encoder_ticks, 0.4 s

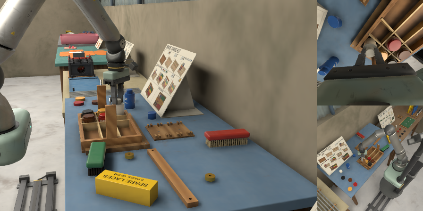R joints -2 29 27 113 -20 42 86, 465 188 94, 0 0 -100, -71 -71 0, 27. Torso joints 517. Base. Camera 286 -1065 441, 26 92 -28, 96 -27 0
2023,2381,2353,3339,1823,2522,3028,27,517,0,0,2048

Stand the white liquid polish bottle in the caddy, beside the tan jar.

2021,2384,2352,3336,1823,2527,3029,42,517,0,0,2048
